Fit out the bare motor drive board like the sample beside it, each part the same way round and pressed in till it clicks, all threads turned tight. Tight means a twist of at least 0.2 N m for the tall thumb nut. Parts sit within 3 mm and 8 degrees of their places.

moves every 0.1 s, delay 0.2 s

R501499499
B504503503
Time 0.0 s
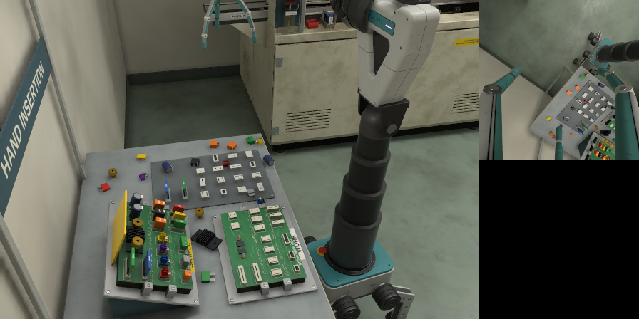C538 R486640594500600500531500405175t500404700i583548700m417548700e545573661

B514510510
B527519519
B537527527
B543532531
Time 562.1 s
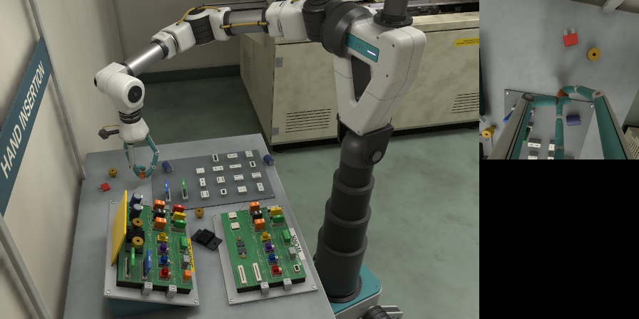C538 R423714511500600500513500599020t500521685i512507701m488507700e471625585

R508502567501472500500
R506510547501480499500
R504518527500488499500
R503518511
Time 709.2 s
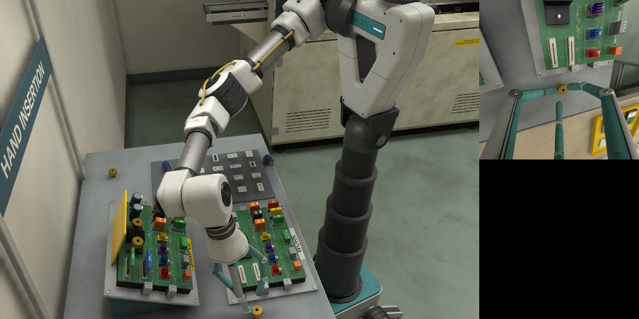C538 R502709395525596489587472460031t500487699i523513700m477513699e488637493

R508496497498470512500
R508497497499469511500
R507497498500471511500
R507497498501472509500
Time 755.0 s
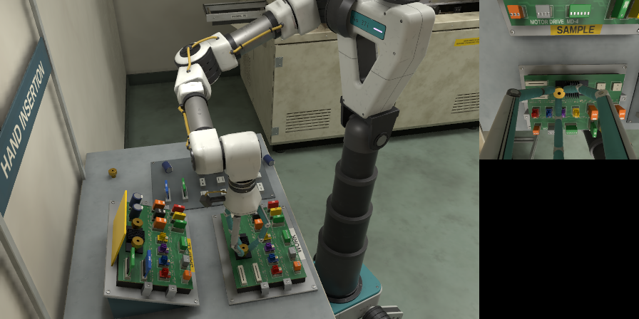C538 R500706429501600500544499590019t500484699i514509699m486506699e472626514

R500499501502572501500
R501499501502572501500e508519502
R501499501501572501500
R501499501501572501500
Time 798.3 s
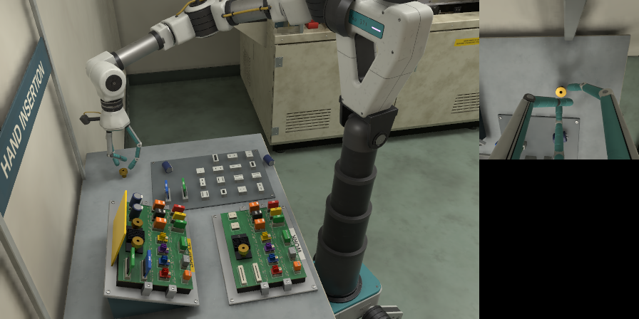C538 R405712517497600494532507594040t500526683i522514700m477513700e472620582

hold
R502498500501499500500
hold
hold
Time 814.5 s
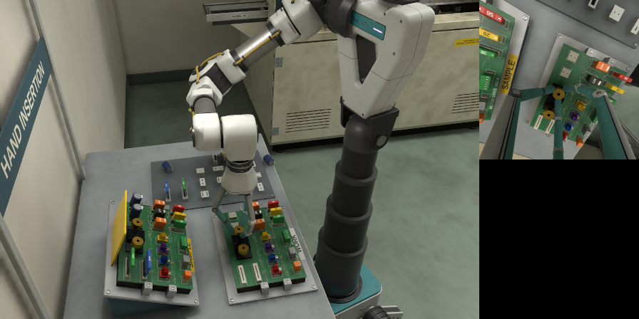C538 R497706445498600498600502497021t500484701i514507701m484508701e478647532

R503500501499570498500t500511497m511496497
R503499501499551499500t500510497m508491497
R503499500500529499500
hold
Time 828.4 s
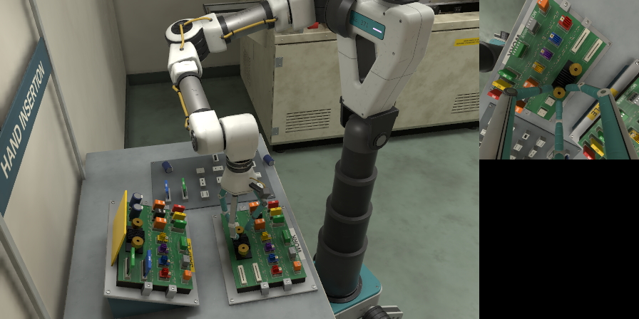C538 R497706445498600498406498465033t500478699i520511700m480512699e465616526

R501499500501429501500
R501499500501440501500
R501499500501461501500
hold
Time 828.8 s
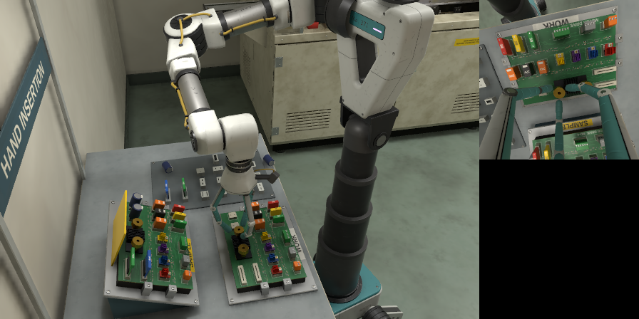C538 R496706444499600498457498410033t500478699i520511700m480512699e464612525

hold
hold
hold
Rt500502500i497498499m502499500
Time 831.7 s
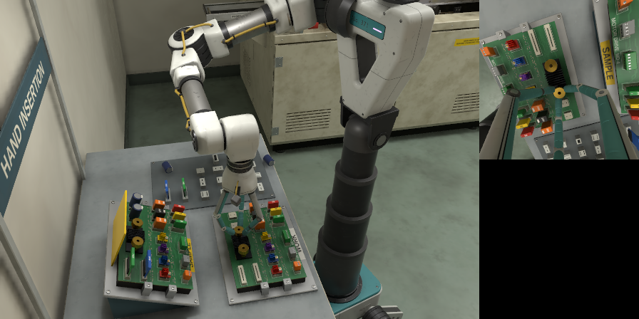C538 R497706445499600498425500566020t500484698i515509699m486507698e466622528

R499499500499572500500
R499499500499572500500
R500499500499571499500
R499499501499571499500
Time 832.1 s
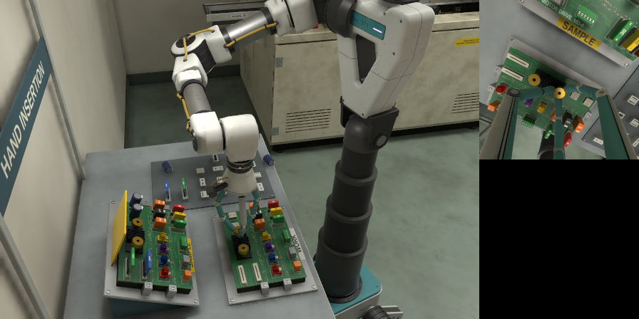C538 R497706444499600498494502600020t500484699i515508699m486507699e468627529

R500499501499571499500
R500499501499571499500
R501499501500571499500m518493494
R501499501500571499500
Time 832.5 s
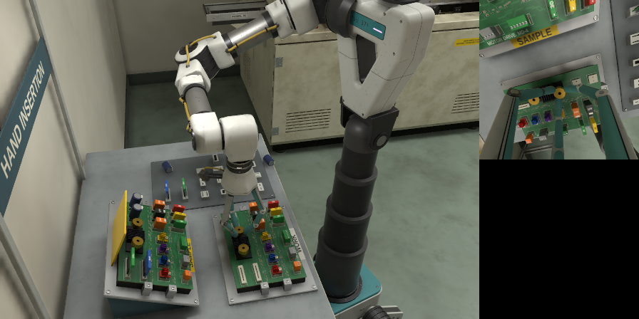C538 R497706444499600498566502575020t500485698i515509699m486507699e470633530

R501499501500571499500
R501499501499571499500
R502499501499571499500
R502499501499571499500
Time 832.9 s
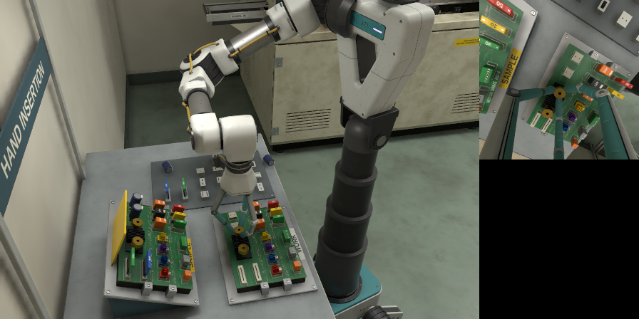C538 R496706444499600498600501507020t500485698i515509699m486508699e473639531

R502499501500568499500t500509497i485492495m516492494
R502499501500550500500t500508497i487493495m514493495
Rt500509497i485493495m516492494
R502499500t500511497i483491494m518491494
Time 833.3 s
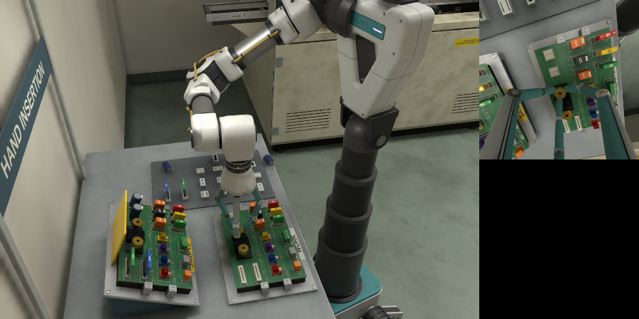C538 R496706444499600498576500435020t500485698i516509699m486508699e477646532

hold
R502499500500501500500t500508498i485493495m515493495
Rt500506498i488494496m512495495
hold
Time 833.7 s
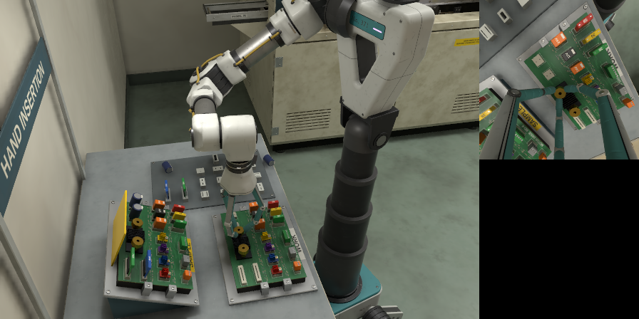C538 R496706444498600499558500419020t500486698i516509699m486508699e479648531

Rt500503499i494497498m506497498
Rt500501500i500500501m501500500
Rt500499500i501500500m499500500
Rt500499500i501501500m499501500
Rt500498500i502501500m499501500
Rt500497500i502501500m498501500
Rm498501500
Rt500498500m498501500
Rt500498500m498501500
Rt500498500
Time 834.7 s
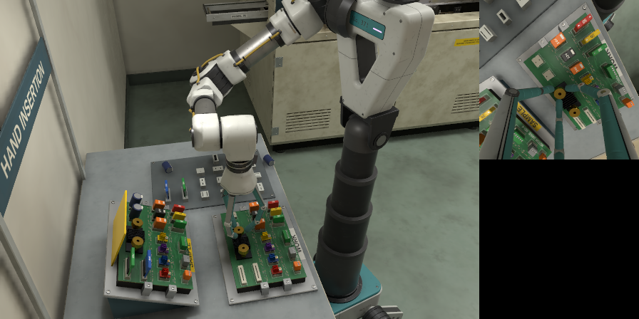C538 R496706445499600499558500418029t500481699i519511699m482511699e479648531

R501499499500488500500t500498500
R501499499501468501500
R501499499501448501500
R501499499501436501500
R501499500501431501500
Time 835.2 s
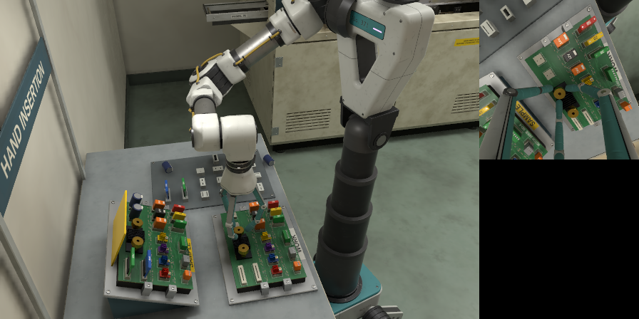C538 R497706445499600499566500425031t500478699i519511699m481511699e478647531

R501499500501430501500
R501499500501429501500
R502499500501429501500
R502499500501429501500
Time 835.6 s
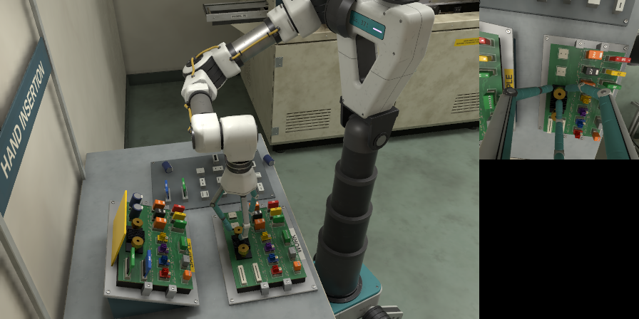C538 R496706444498600499598501478032t500478699i519511699m481511699e474640531

R501499500501429501500
R501499500501429501500
R501499499501429501500
R501499499501429501500
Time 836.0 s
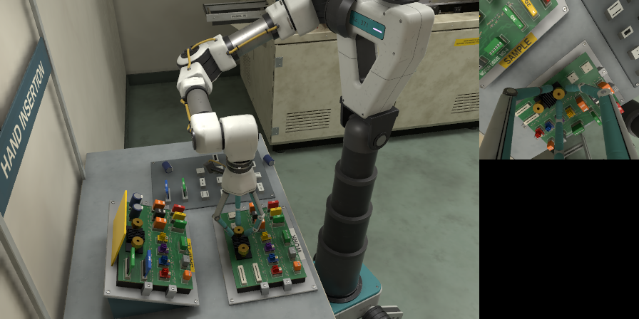C538 R497706445498600499579502561032t500478699i519511699m481511699e471634530

R501499500501429501500
R502499500501429501500
R501499500501429501500
R502499500501429501500
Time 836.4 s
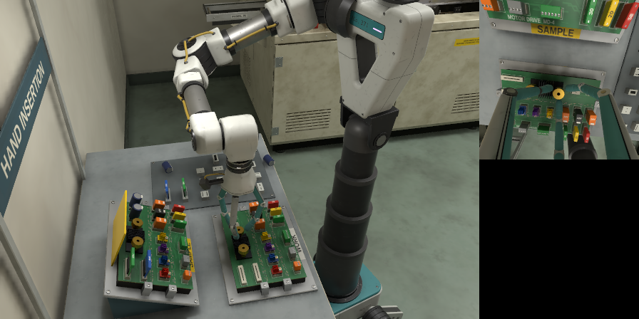C538 R497706444499600498513502599032t500478699i519511699m481511699e468628529

R501499499501429501500
R501499499501429501500
R501499499501429501500
R501499500501429501500
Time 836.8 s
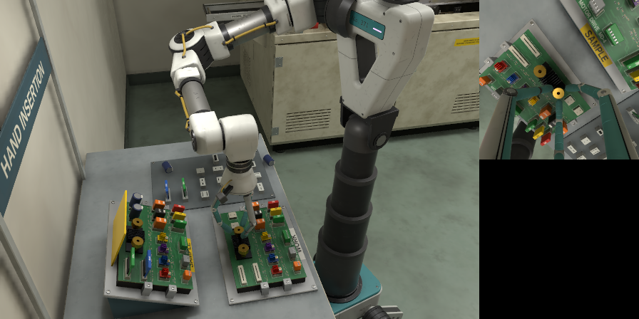C538 R497706445499600498439500579032t500478699i519511699m481511699e466622528

R502499500501429501500
R502499500501429501500
R501499500501429501500
R501499499501429501500
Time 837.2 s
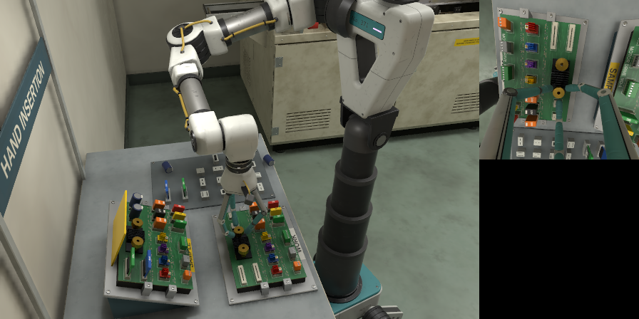C538 R496706445499600498401499513032t500478699i519511699m481511699e465618527

R501499499501429501500
R501499499501429501500
R502499500501429501500
R501499500501441501500
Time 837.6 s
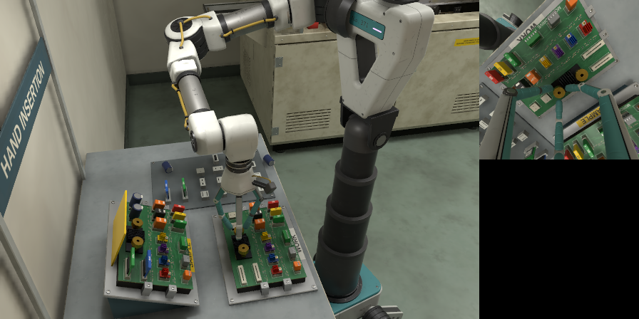C538 R496706445499600498420498439032t500478699i519511699m481511699e465613526

R502499500501461501500
hold
hold
hold
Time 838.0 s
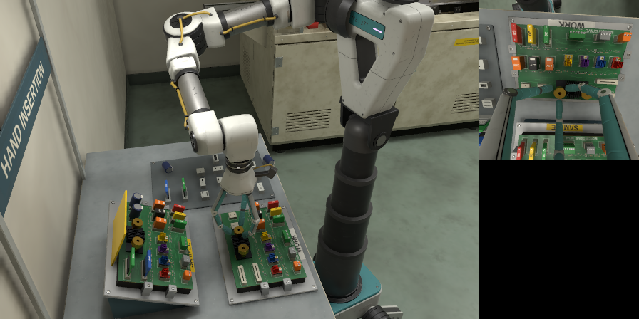C538 R496706445499600498475498403032t500478699i519511699m481511699e464610525

hold
Rt500501500i498499500m502499500
Rt500504500i496498500m504498500
hold
Rt500503500i496498500m504498500
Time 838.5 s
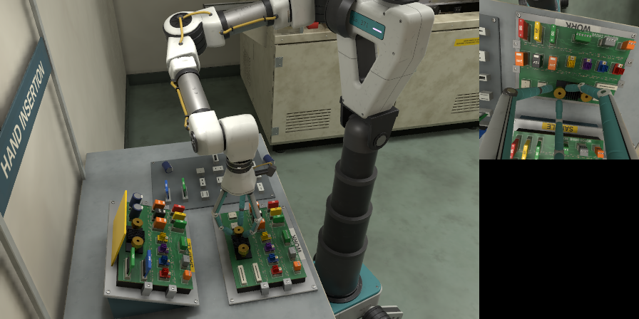C538 R497706445499600499481498402030t500479699i518510699m481511699e464610524

Rt500503501i501500500m504497500
Rt500503501i501500500m504497500
Rt500504500m500500499
Rt500503498i494497498m505497498
Rt500508497i487493496m512493496
Rt500509496i486492495m514492495
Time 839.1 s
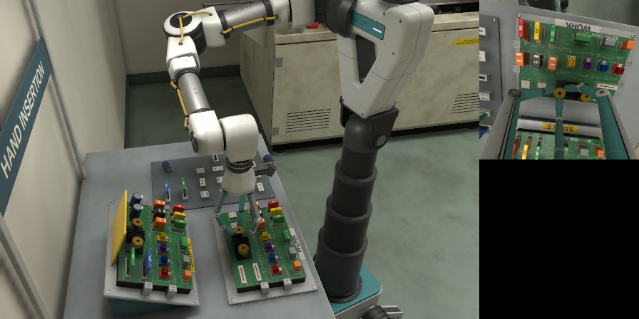C538 R497706445499600499481498402021t500484699i516509699m486509699e464610524

R501499500500504500500i488493496
R501499500499522500500m512493495
R501499500499543499500t500508498
R501499499499559499500i487494496m511492496
R501499499499567499500
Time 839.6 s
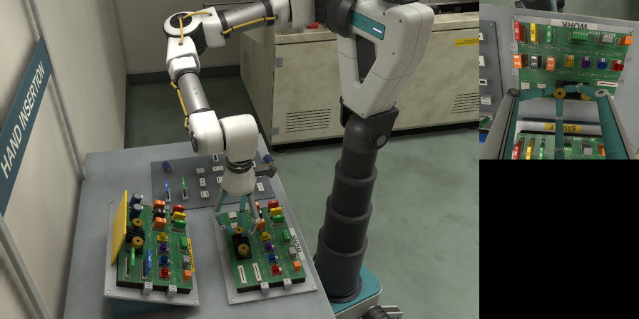C538 R496706445499600498470498405020t500485698i516508699m487509699e464610524

R501499499499570499500
R501499500499571499500
R501499500499571499500
R501499499499571499500i487496496m511492496
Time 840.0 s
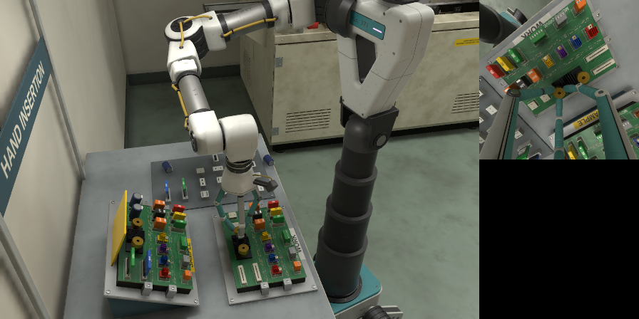C538 R497706445499600498415498448020t500484699i515508699m487508699e465614526

R501499499499571499500
R501499499499571499500t500510497
R501499500499571499500i488496496
R501499500499571500500
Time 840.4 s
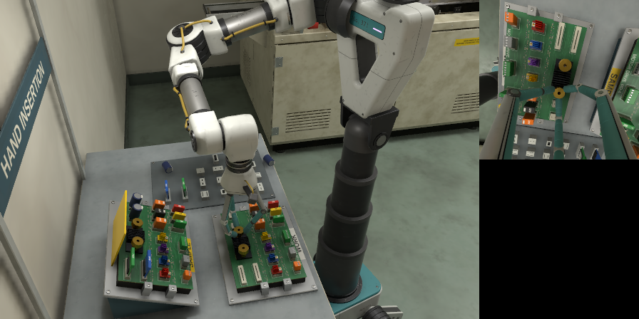C538 R497706445499600498403500523020t500484699i515508699m486507699e465618527

R500499500499571500500t500511497i487494496m514492495
R500499500499571499500t500510497i489495496m512493496
R500499500499571499500t500511497i487494496m513492495
R500499500499572499500t500513496i486493495m515491494
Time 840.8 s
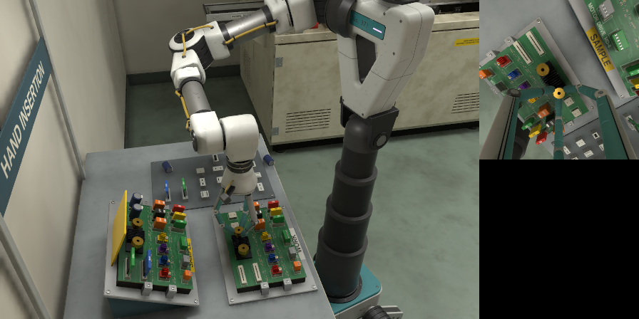C538 R497706444498600498447501585020t500484699i514508699m486507699e467623528

R500499500499572499500t500514495i484492494m517490493
R501499500499571499500m518490493
R500499500499571499500i485492494
R501499500500571499500
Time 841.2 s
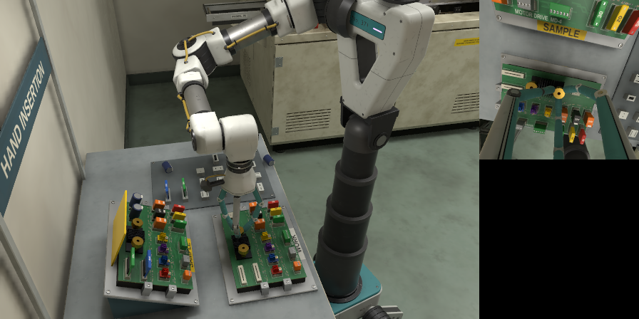C538 R497706444499600498523502597019t500484699i514508699m486507699e468628529

R501499500500571499500
R501499500500571499500
R501499500499571500500
R501499501499571500500
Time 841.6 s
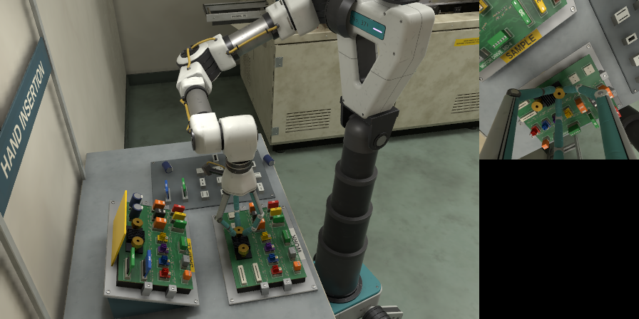C538 R497706444499600499585502553019t500484699i514508699m486507699e471634530

R501499500499571500500
R501499500499571499500
R501499500499571499500
R501499500499568499500
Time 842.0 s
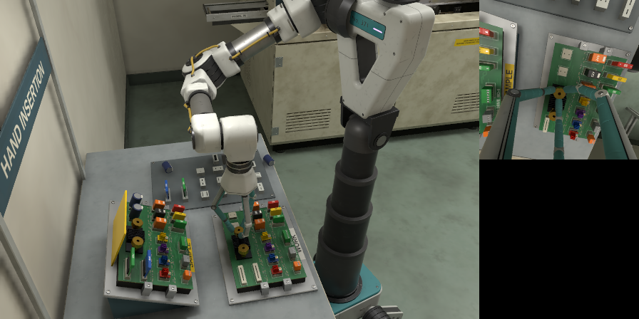C538 R496706444498600498598501478019t500485698i514509699m486508699e474640531

R501499500500550499500t499509497i486491495m515490494
R501499500500529500500t499507498i489493496m512491495
hold
Rt499509497i487493495m514490494
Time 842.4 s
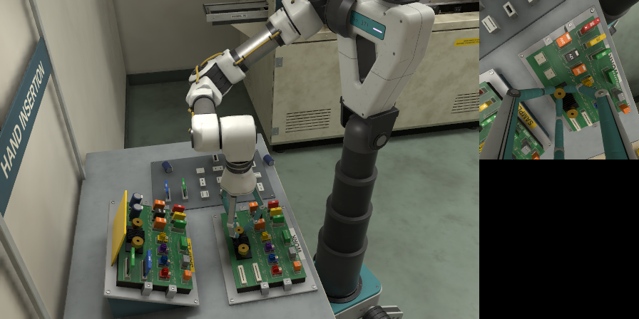C538 R496706444499600499562499422019t500485698i515508699m486508699e478647532

Rt499511497i485492495m515489494
Rt499512496i483491493m517488492
Rt500506498i491495497m509494497
Rt500499500i500499500m500500501
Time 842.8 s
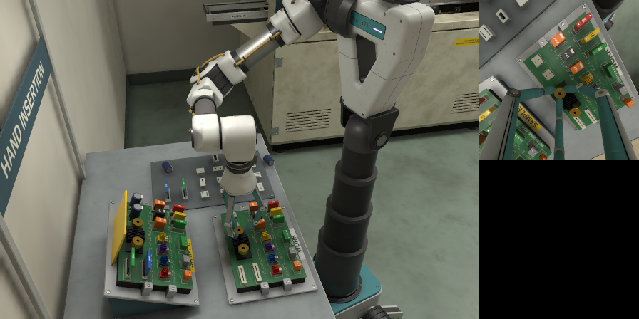C538 R496706444499600499557500418019t500485698i515509699m487508699e479648531

Ri501500500m499500500
Rt500498500i501501500m498501500
Rt500498500i502501500
Rt500497500i502501500m498501500
Ri503501500m498501500
Rt500498500i501501500m497501500
Rt500498501
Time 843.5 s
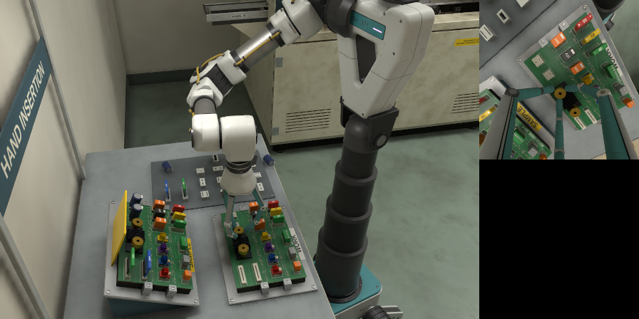C538 R496706445499600499557500418027t500481699i518510700m484510700e479648531

Rt500498501
R502499500500488500500
R502499500500466500500t500499500
R502499500501446501500
R501499499501434501500
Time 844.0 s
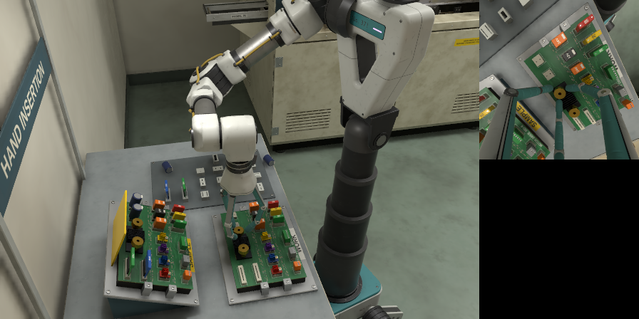C538 R496706445499600499562500422031t500478700i519511700m481511700e479648531

R501499499501430501500
R501499499501428501500
R501499500501427501500
R501499500501427501500
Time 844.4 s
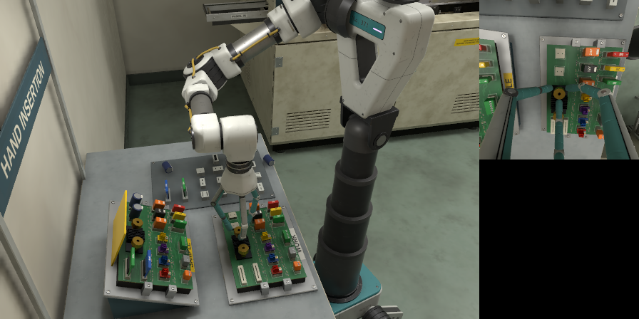C538 R496706444499600499598501480032t500478700i519511700m481511700e475642531

R501499500501427501500
R501499499501427501500
R502499500501427501500
R502499500501427501500
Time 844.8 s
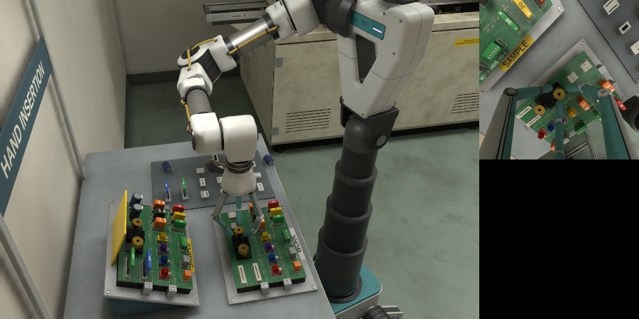C538 R496706445499600499582502557032t500478700i519511700m481511700e471635530

R501499500501427501500
R501499500501427501500
R501499499501427501500
R501499499501427501500
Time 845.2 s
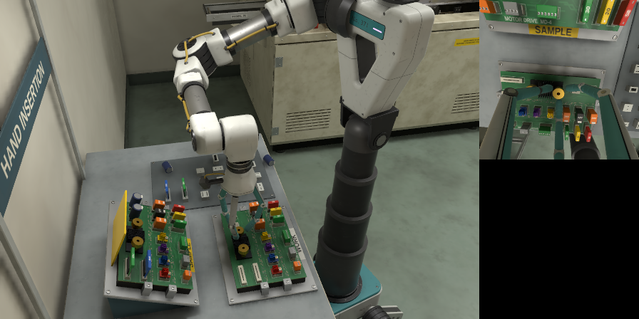C538 R497706445499600499516502599032t500478700i519511700m481511700e469629529

R502499499501427501500
R501499500501427501500
R502499500501427501500
R501499500501427501500
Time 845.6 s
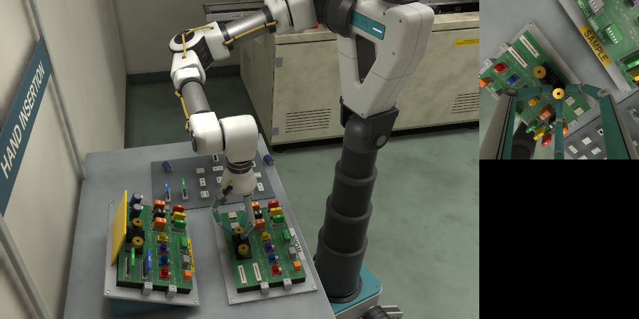C538 R496706444498600499440500580032t500478700i519511700m481511700e467623528

R501499499501426501500
R501499500501426501500
R501499499501427501500
R502499500501427501500
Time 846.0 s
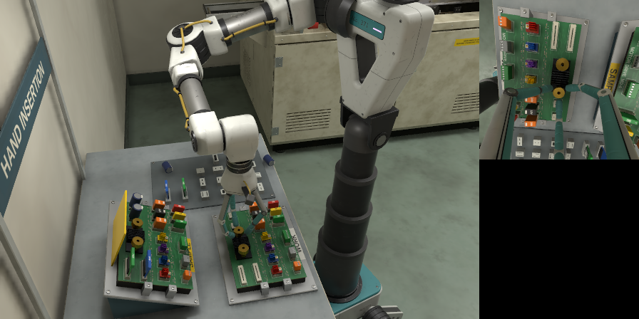C538 R496706445498600498401499512032t500478700i519511700m481511700e465618527

R502499499501427501500
R501499500501427501500
R501499500501439501500
R501499500501460501500
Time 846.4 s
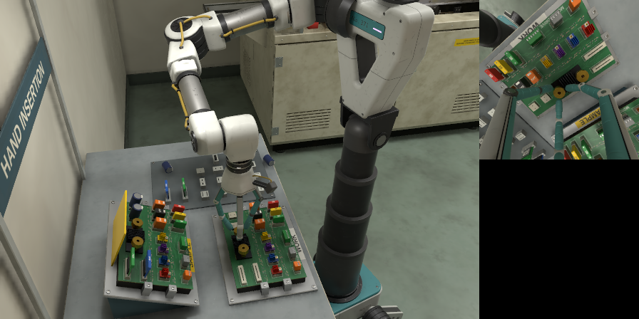C538 R496706444499600498423498436032t500478700i519511700m481511700e465614526

hold
hold
hold
hold
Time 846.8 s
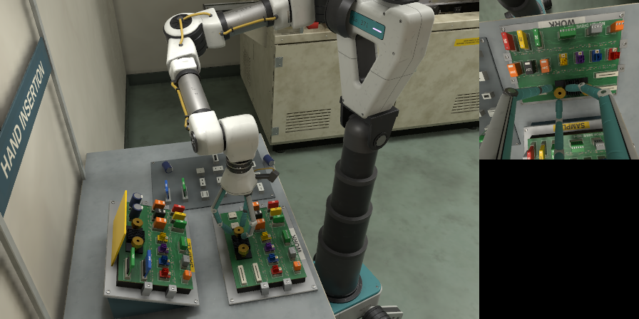C538 R496706445499600498457498410032t500478700i519511700m481511700e464611525

Rt500503500i498498500m503498500
Rt500505500i496497500m505497500
Rt500505500i496497500m505497500
Rt500505500i495498500m505497500
Rt500505500i499500500m505497500
